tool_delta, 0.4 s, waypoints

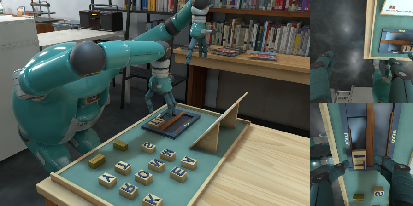R 23 430 930, 0 100 0, 84 0 -55, 57, tips 0 -38 145, 12 37 147, -12 36 147. L 185 269 1158, 0 100 0, -55 0 -83, 126, tips 0 75 145, 12 -74 147, -12 -74 147. Base. Camera 1242, 1 39 92, 100 -1 0

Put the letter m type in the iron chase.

R430560498500500500501t500500500i500500500m500501500 L500500500 B500500500
